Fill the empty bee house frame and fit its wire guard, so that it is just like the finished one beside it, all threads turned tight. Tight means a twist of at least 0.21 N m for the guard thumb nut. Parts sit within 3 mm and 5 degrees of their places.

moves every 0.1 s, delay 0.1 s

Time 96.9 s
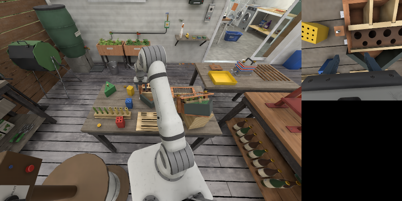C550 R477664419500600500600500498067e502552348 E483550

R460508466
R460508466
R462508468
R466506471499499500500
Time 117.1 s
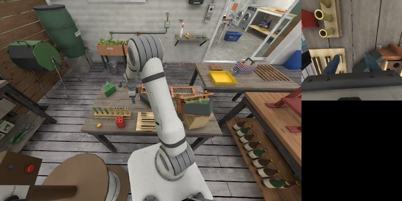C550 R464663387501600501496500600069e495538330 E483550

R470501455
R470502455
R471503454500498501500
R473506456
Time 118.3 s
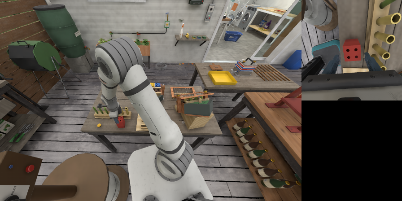C550 R439670347500600500492500600069e479535313 E483550

hold
R500506500
R500512500
R499515500
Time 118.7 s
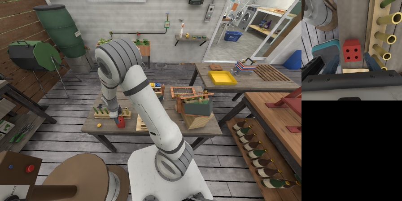C550 R439672347500600500492500600069e479536313 E483550

R500513500
R500508500
hold
hold
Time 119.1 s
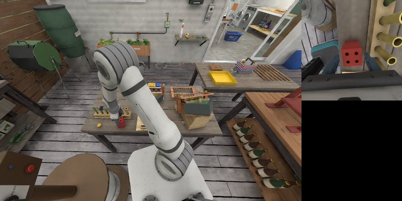C550 R439676347500600500492500600069e476539316 E483550

R500499500500500500460
R500500500500500500460
R500500500500500500460
R500500500500500500460
R500500500500500500460
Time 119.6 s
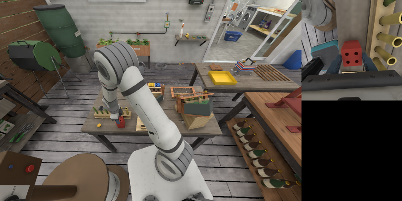C550 R439676347500600500492500600052e476539316 E483550

R500500500500500500490
R500500500500500500490
R500500500500500500490
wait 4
R500492500
R501483501
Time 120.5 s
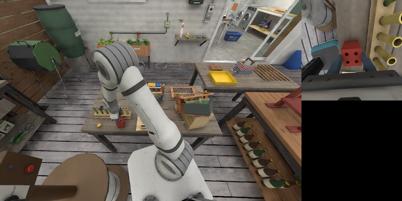C550 R439676347500600500492500600052e476539316 E483550

R502469503
R504457507
R506451513
R509451519
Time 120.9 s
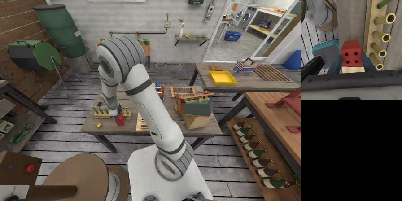C550 R439664349500600500492500600052e483533311 E483550

R512455526500501500500
R515460532
R519471539500501500500
R522481545500502500500
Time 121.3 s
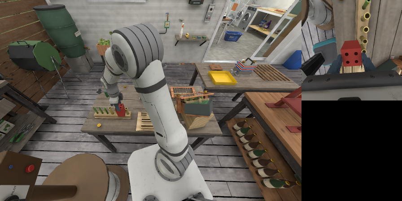C550 R444645359500600500493500600052e493527308 E483550

R523489548
R523492549501501499500
R523494549501501499500
R524494549501502500500
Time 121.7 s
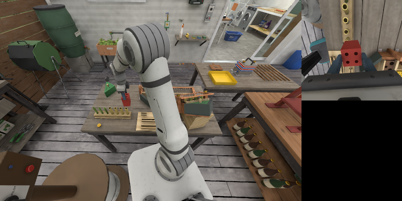C550 R454639379500600499495501600052e497529316 E483550

R524494549
R524493549501502500500
R523493548
R523494549500502500500
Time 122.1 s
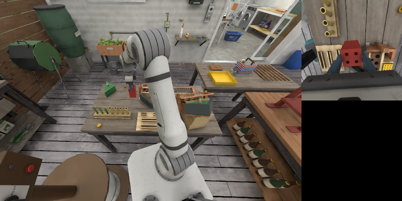C550 R464637400500600500497500600052e500534327 E483550

R524494549
R523494548500501500500
R521494542501501500500
R518496537501502500500
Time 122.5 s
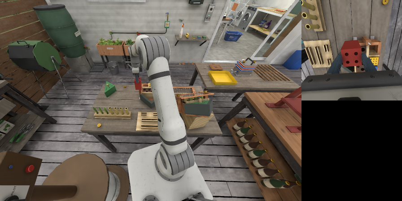C550 R474634421500600499499501600052e502543339 E483550

R517498535
R517501536
R517508535500501500500
R515516531
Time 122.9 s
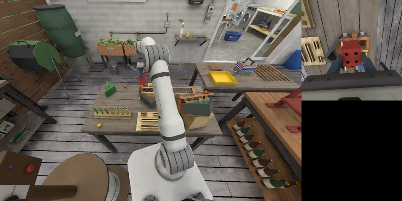C550 R481633436500600500501500600052e505553349 E483550

R511527523
R507533515501501500500
R503529507
R501520502
